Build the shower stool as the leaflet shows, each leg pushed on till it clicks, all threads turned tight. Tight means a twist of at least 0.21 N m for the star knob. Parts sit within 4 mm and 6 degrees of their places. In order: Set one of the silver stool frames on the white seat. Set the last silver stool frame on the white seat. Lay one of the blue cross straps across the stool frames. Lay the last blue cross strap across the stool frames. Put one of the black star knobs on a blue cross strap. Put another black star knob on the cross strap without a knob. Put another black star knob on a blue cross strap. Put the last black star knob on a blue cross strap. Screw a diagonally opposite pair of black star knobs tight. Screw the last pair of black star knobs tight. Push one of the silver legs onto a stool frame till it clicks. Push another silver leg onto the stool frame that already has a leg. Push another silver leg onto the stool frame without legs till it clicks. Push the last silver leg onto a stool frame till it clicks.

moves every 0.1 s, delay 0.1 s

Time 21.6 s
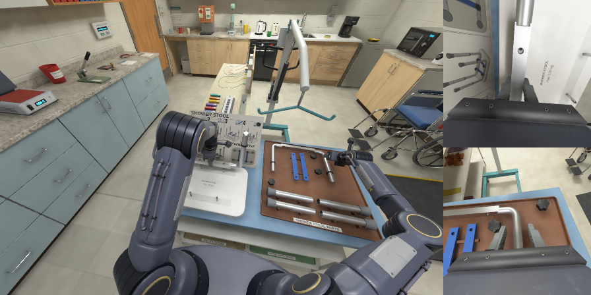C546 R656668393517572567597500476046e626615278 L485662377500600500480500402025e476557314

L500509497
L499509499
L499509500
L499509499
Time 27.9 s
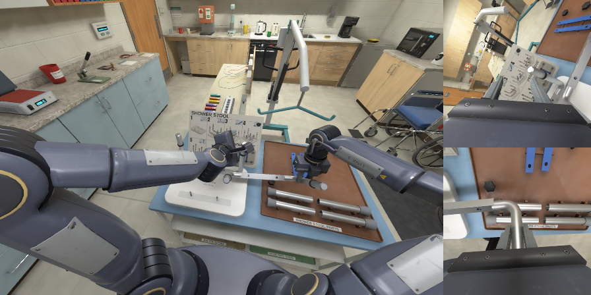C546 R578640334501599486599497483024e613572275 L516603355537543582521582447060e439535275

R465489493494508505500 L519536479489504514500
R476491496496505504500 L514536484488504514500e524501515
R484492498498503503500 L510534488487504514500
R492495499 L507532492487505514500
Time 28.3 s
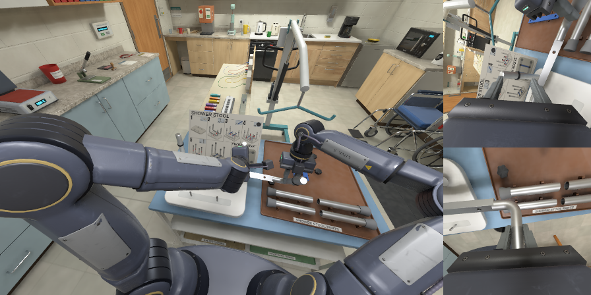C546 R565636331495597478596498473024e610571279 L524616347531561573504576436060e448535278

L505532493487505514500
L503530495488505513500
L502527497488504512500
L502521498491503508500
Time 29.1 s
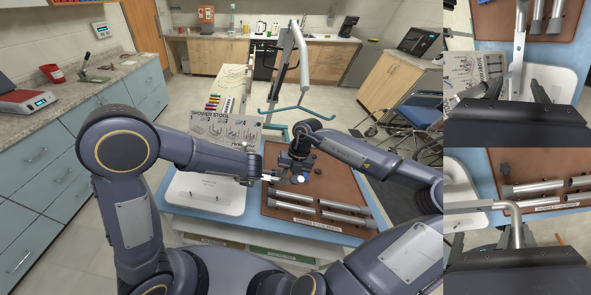C546 R564635331494597477596499472024e610571279 L527637344515585550476552418060e461539292

hold
hold
L500506504
L501512507
R499499500500501502500 L502516509
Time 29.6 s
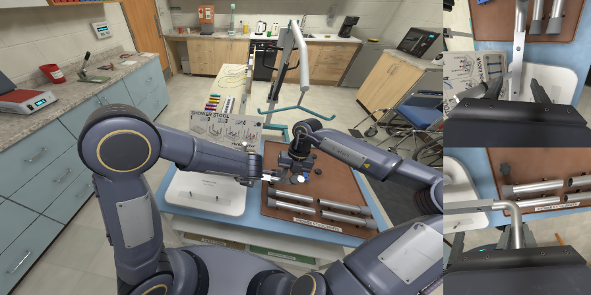C546 R564635331494597477596499472024e610571280 L527639346515586550476552418060e463540293

L502515509500499499500
L502516509
L502515508500500499500
L502514508
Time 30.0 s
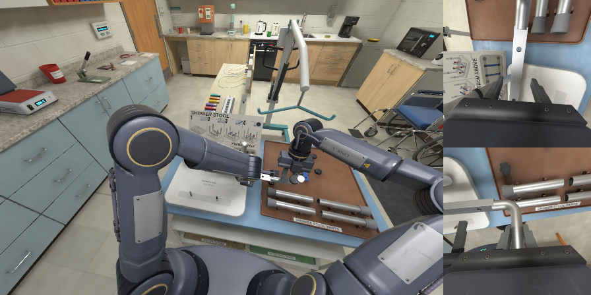C546 R564635331493597477596500471024e610571279 L529645349515586550477552418060e467542296

L501512507
hold
L500501500
R498498499 L499499499
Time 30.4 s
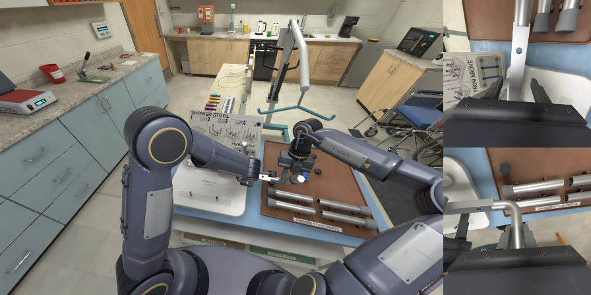C546 R564635331493597477596500471024e610571279 L529650352515586549477552418060e470545299

L499499499500500499460
L499499499500500499460
L499499499500500500460
hold
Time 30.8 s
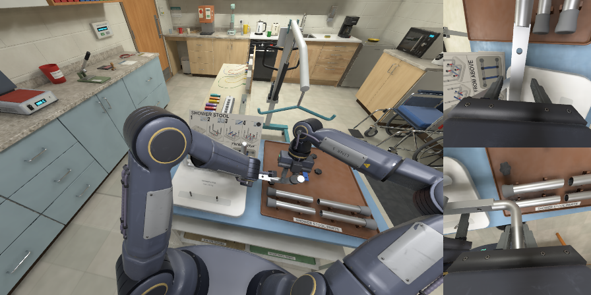C546 R564635331493597477596500471024e610571279 L530650352516585549477552418060e470544299

L499500499500500500460
L499500500500500500468
R499499499501500501500
L499499499
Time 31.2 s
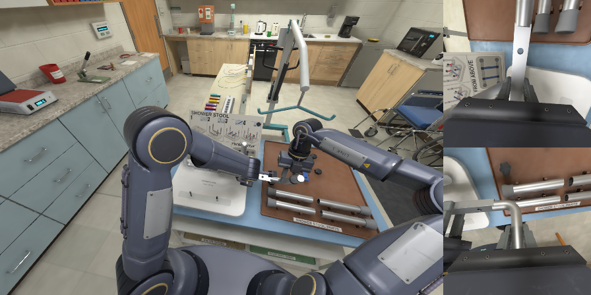C546 R564635331494597477596499471024e610571280 L530650352516586549477552418025e470545299

R499498499
hold
hold
hold
R499499499500500500521
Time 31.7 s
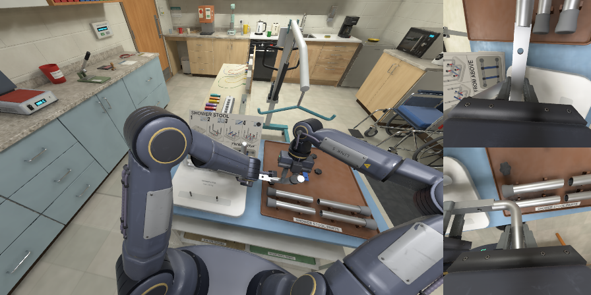C546 R564635331494597477596500471024e610571279 L530650352516585549477552418024e470545299

hold
hold
hold
hold
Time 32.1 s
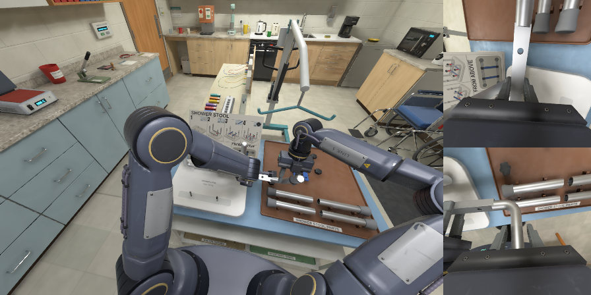C546 R564635331494597477596500471045e610571279 L529651352516586549477552418024e470545299

hold
R499492501
R500479504
R501465508
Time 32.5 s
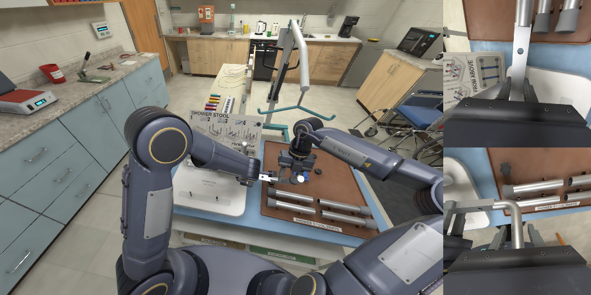C546 R564633332493597477596500471045e610570279 L530651352516585549477552418024e470545299

R501457509
R506466518504501500497e493496505 L499499499
R516492530510503499500e501505505
R525516539514504498500e508511503 L492500497499500500500
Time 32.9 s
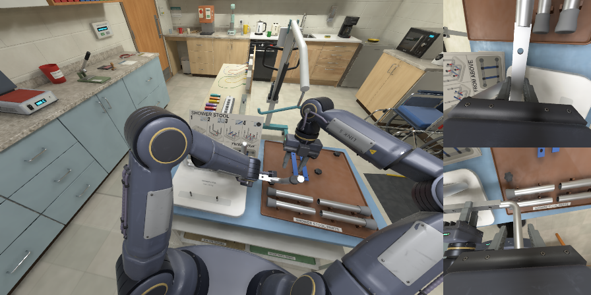C546 R568619340493598483595501470045e607568280 L530651352516585549477552418024e471545299

R528528542518505498500 L479502493496500501500
R528533541520504497500 L462503488492500502500
R529535538520503495500 L450504484488500503500
R530537535519502494500 L444505482486500504500
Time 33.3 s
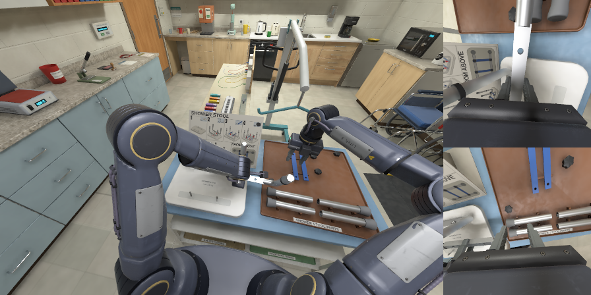C546 R578631356497600506594505465042e610571280 L519652349514589543476545414024e464543299

R531538532519501494500 L443507481484499505500
R532540529519499493500e515520495 L442510480482497506500e463502500
R532540527519498492500 L443512479481496506500
R531540528519497492500 L448512480483497505500
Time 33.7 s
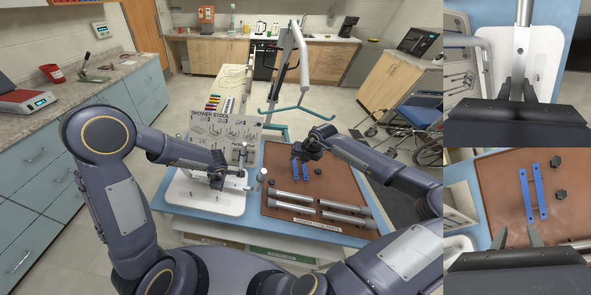C546 R592647369506595532594505466042e616578278 L495656342507598521476522406024e446543300

R530539529518495492500 L457511483485497504500
R524536526516495492500 L468510487489497503500
R518530521513495493500 L480508492493498502500
R510522515509496496500 L489504495496499502500
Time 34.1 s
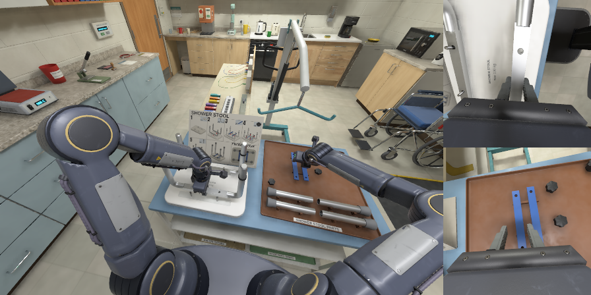C546 R604663381514583554596501473042e620587279 L479661336501600502479502402024e436545300

R505516509505497498500 L495501498
R502509504503499498500
R500504501e502507501
L500499499
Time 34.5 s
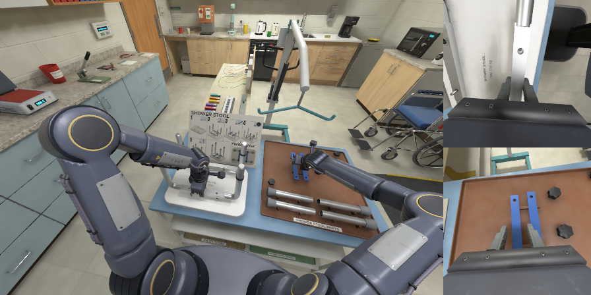C546 R607669385515579560597500476042e621593281 L477662335500600500479500402024e436545301

hold
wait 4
R501499499
hold
hold
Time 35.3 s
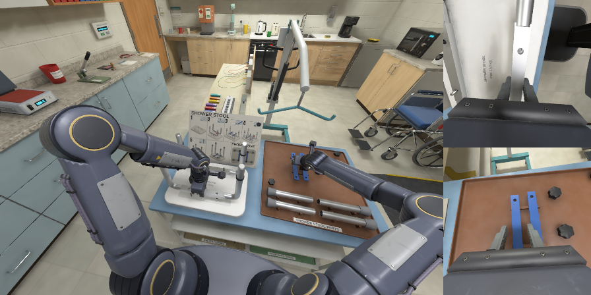C546 R607669385515579560597500476042e622594281 L477662335500600500479500402024e436545302

hold
L499502499
L499506499
L499509499
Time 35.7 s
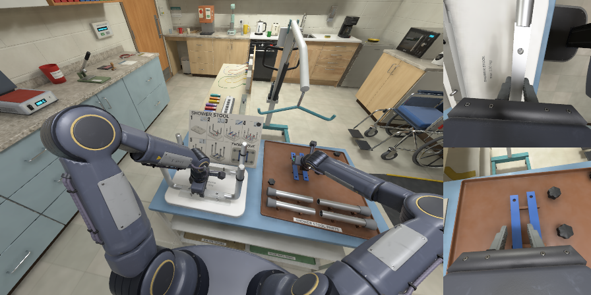C546 R607669385515579560597500476042e622594281 L477663335500600500479500402024e436545302

L500509499501500499500
L500508499
L499508499
L499508500
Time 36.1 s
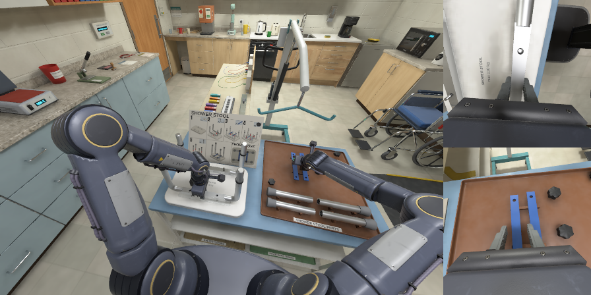C546 R607669385515579560597500476042e622594281 L477668335501600500479500402024e438547305

L500508500
L500505499
hold
hold
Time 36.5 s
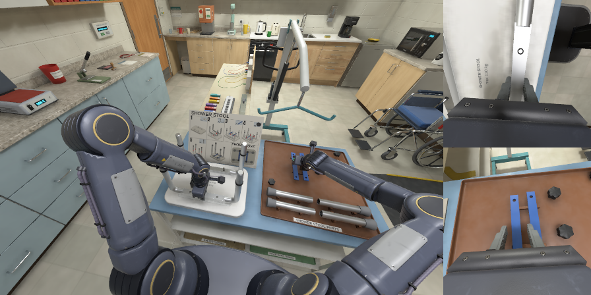C546 R607670385515579560597500476042e622594281 L477670335501600500479500402024e439548307

hold
R499505504 L499504499
R499513509 L499510499
R499518510 L499513499
R500518507 L500510499500500500521
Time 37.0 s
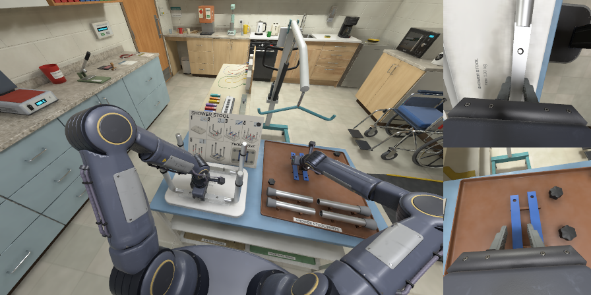C546 R607672387515579560597500476042e621596283 L477672335501600500479500402024e440549309

R500516504 L500505499
R500514502
R500508501
hold
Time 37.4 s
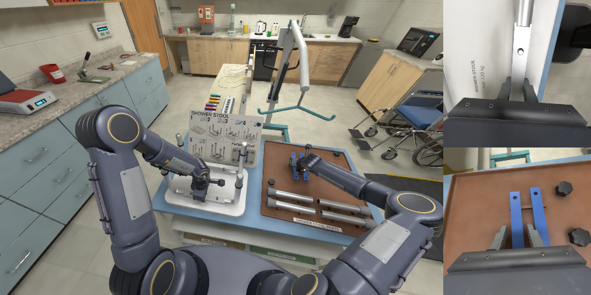C546 R607680389515579560597500476042e621601286 L477675335501600500479500402025e441551311

hold
R499499499500500500460
R499499499500500500460 L499500499
R499499499500500500460
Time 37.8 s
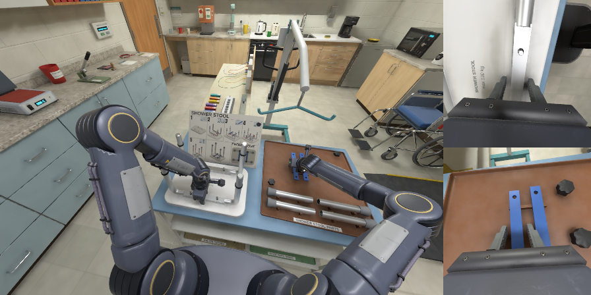C546 R607680389515579560597500476042e621602286 L477675335501600500479500402045e441551311

hold
R499499499500500500466
hold
hold
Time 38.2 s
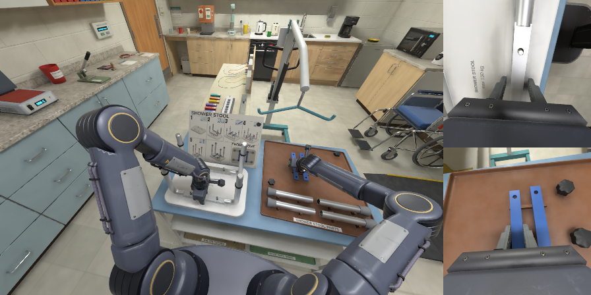C546 R607681389515579560597500476024e621602286 L477675335501600500479500402045e441551311

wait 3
L499498499
L499490499
L499481499
L500473499e493489481
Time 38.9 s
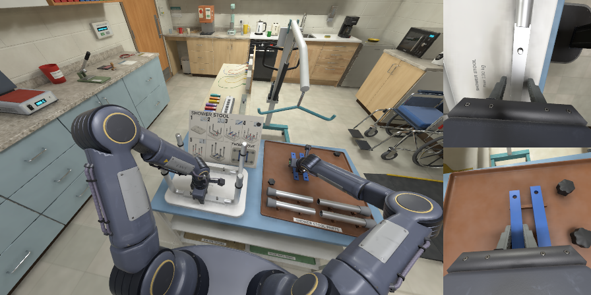C546 R607681389515579560597500476024e621602286 L477673335501600500479500402045e440550310

L500470500
L500474500
L497481498500500501500
L490482493502500502500
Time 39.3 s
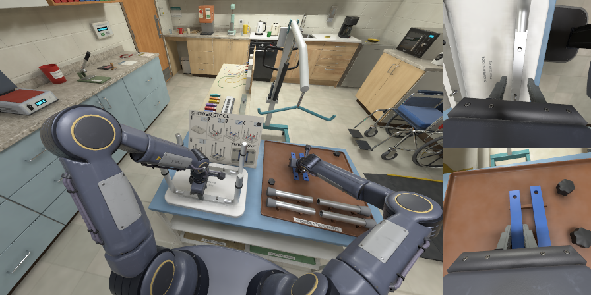C546 R607680389515579560597500476024e621602286 L477662335501600500479500402045e436545302

L481480487504500504500
L468477483507499506500
L458474480510499508500
L452473481511499509500
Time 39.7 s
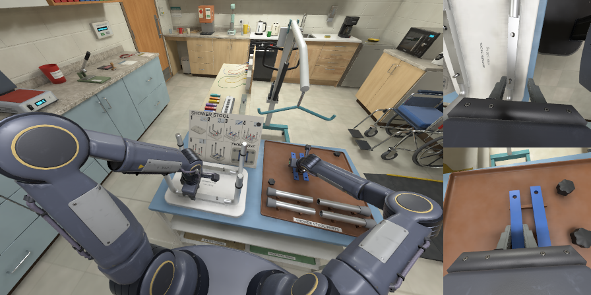C546 R607680389515579560597500476024e621602286 L467653330494599508480507402045e431541289

L450474483511499509500
L448477488511499509500
L445478491511499509500
L446480495510499508500
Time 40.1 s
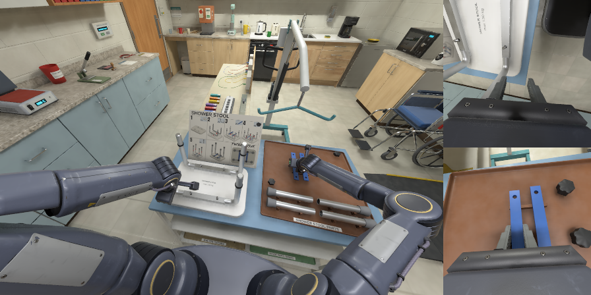C546 R607680390515579560597500476024e621602286 L446642324482595525479521404045e422538262

L444481499510499507500
L443484502509499506500
L442486504509499506500
L443489506509499506500
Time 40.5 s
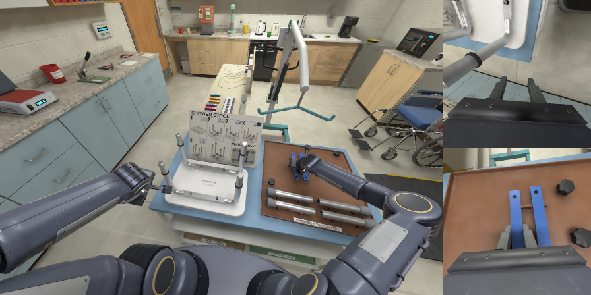C546 R607680390515579560597500476024e621602287 L423635324473589537478532408045e421542240

L441490508509499506500
L443492507508499505500
L443493506508499504500
L453495503507499503500
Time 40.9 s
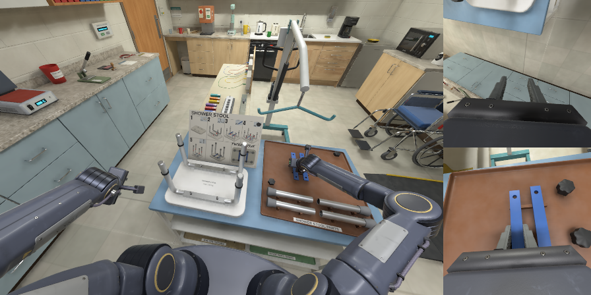C546 R607681390515579560597500476024e621602287 L398632328467581547477542412045e424542233

L462496501505499502500
L473497500
L482498500502500501500
L491499499501500501500
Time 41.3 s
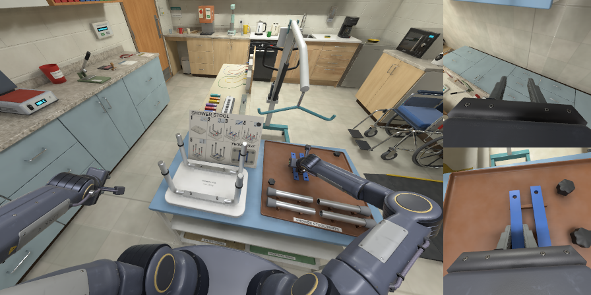C546 R607680390515579560597500476024e621602287 L384630329465578552477547415045e423542235

L497499499
hold
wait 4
L501500499
hold
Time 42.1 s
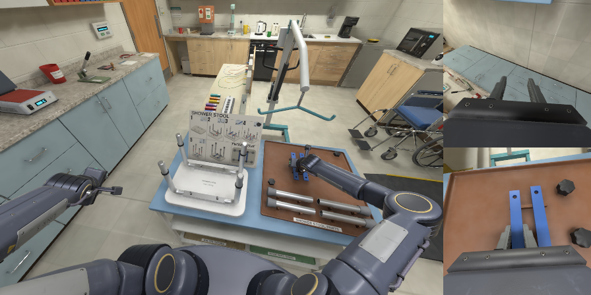C546 R607680390515579560597500476024e621602287 L383630329464577552476547415045e423542235

hold
hold
R499487499
R496475498
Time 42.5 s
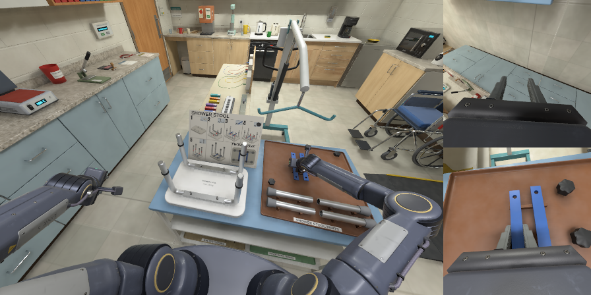C546 R607680389515579560597500476024e621602287 L383630329464577552476547415045e423542235

R485464494500499501500
R474461489500498502500e498476491
R467459486500497503500e497475490
R465459486499497503500e495474491
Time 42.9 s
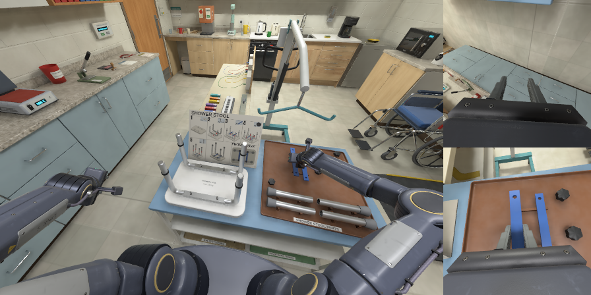C546 R600665387512579560597502478024e620593284 L383630329464577552476547415045e423542235

R465459486499497503500e493474493
R464459486499497502500e492475493
R463459485500498502500
R463459485500498502500
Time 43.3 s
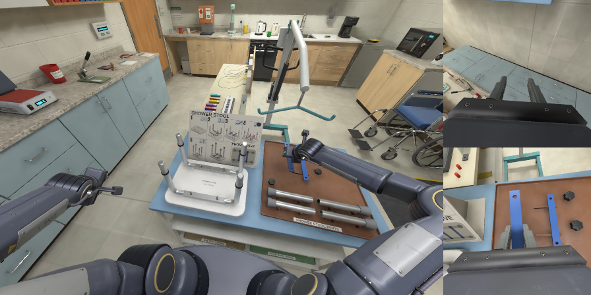C546 R585648381507580559598505482024e617582280 L383630329464577552476547415045e423542235

R462460485500498502500
R461461486499498502500
R461462486499498502500
R461463485
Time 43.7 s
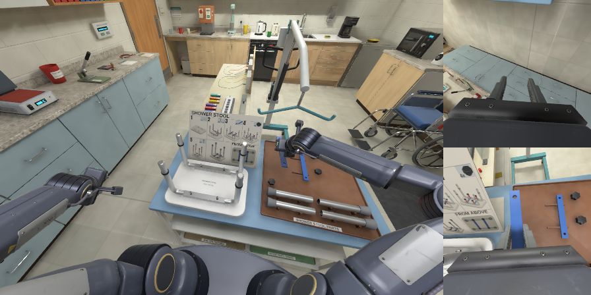C546 R569632375503581559598507484024e612572278 L383630329464577552476547415045e423542235

R459464484500499501500e485483501
R459466485e484486504
R457469485500499500500
R454472484
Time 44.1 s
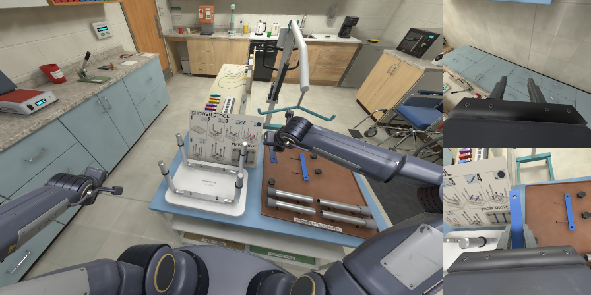C546 R551617369502581559599508485024e605564278 L383630329464577552476547415045e423542235

R452477484
R450482484
R449490484501500500500
R449499484501500499500e470498524
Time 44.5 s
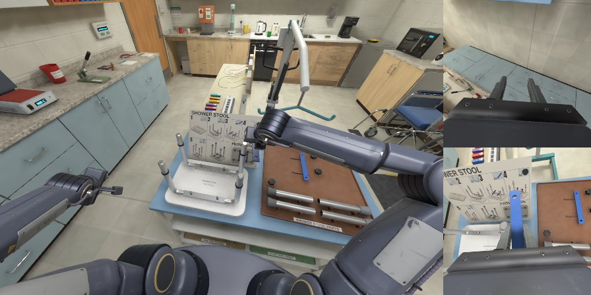C546 R530609363502581559599508486024e595558283 L383630329464577552476547415045e423542235

R449508485500501498500
R450515487
R453521488501501499500
R456526488501502498500
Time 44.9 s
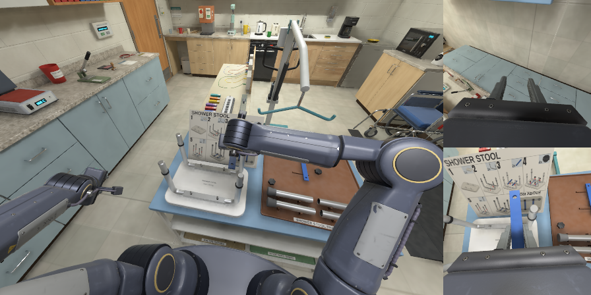C546 R509613358505580559599506485024e581558294 L383630329464577552476547415045e424542235

R458531489501502498500e458512527
R459534490501502498500e457516526
R462536491501501498500
R463538492500501498500
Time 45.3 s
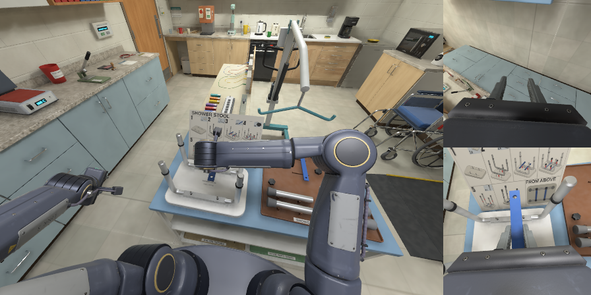C546 R491627354509579560598503482024e563563305 L383631329464577552476547415045e424542235

R465540492500501498500
R466541493501501499500
R468540493
R470539494500500500500
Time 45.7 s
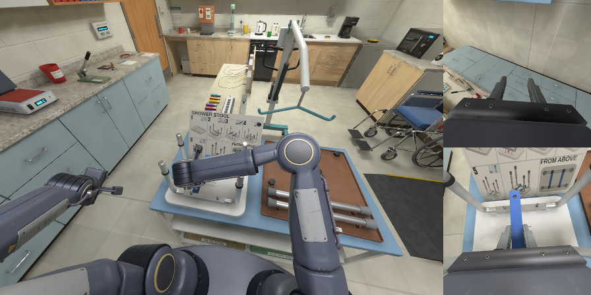C546 R476645352512579561598500480024e544571312 L383631329464577552476547415045e424542235

R475534495e469526508
R481527497
R488518499
R493512500
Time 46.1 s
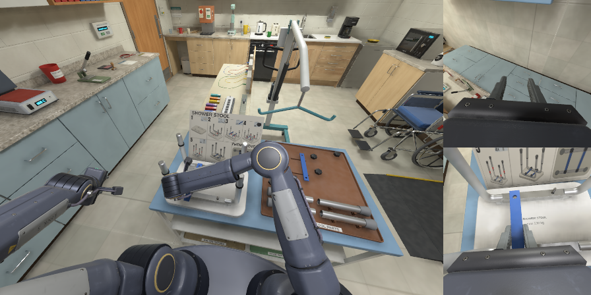C546 R466659350513579560598500480024e531582316 L383631329464577552476547415045e424542235

R497505500 L501499499
hold
R501499499
hold
hold
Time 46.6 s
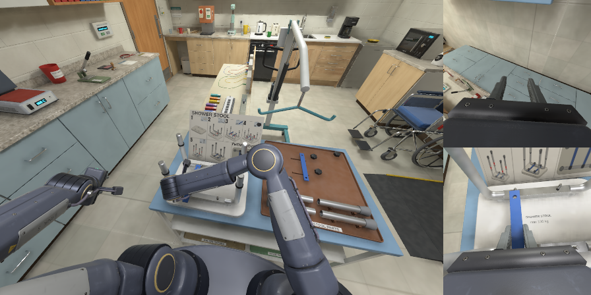C546 R464661351512579560598500480024e529584316 L383631329464577552476547415045e424542235

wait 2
R503500510500501500500
R505502521
R506505523
R505505519501500500500
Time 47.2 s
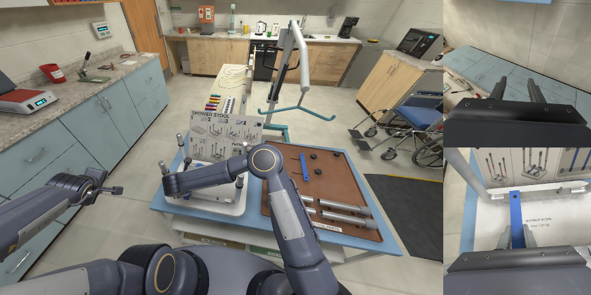C546 R465662355513579560598500479024e530585317 L383631329464577552476547415045e424542235

R504506513
R503506507
R502507503
R501509500
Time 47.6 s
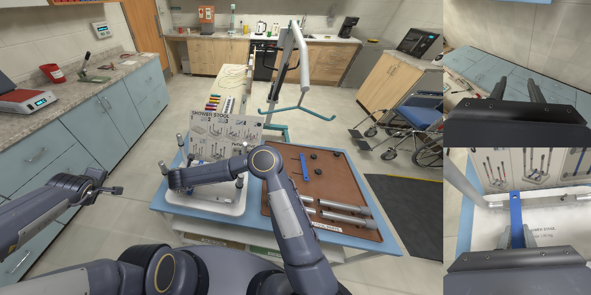C546 R467665362513579560598500479024e531588318 L383631329464577552476547415045e424542235

R501510499
R500510499
R501510499
R501509499
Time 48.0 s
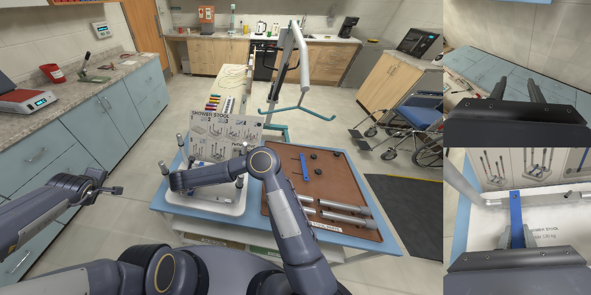C546 R467670362513579560598500479024e529591319 L383631329464577552476547415045e424542235

hold
R500501499
hold
hold
R500501499500500500518
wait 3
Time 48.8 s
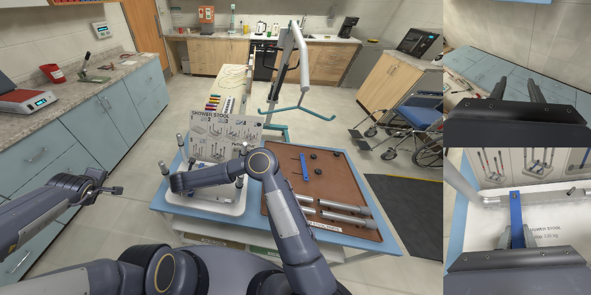C546 R467671362513578561598500479024e529591319 L383631329464577552476547415045e424542235

hold
hold
hold
hold
R501493497
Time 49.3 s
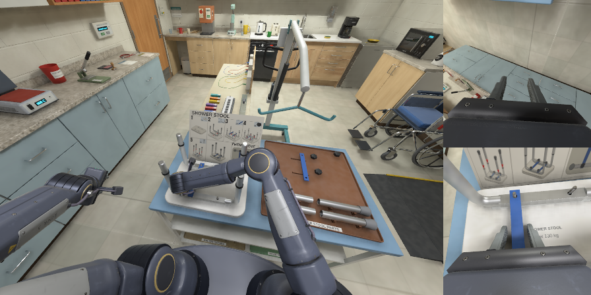C546 R467672362513579560598500479042e529591319 L383631329464577552476547415045e424542235

R500483495
R499473493
R499469493
R502469494
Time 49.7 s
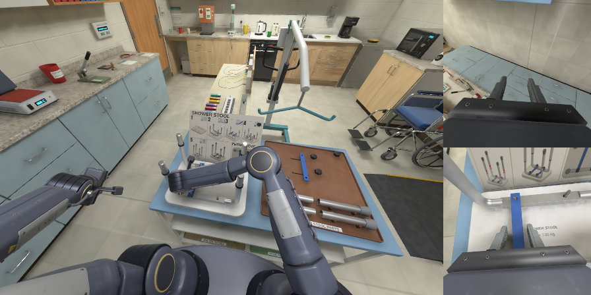C546 R466666361513579561598500479042e530588318 L383631329464577552476547415045e424542235

R507468495
R515464497501501499500e517481495
R523457499503501499500e523477493
R530454500505502499500
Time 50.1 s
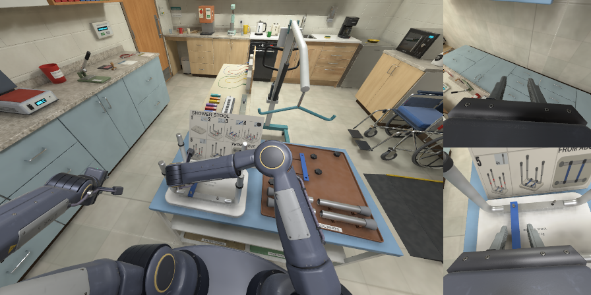C546 R469652359514578561598499479042e535580316 L383631329464577552476547415045e424542235

R534454501507503498500
R538455501508503498500
R541457502509503498500
R545461503509504498500
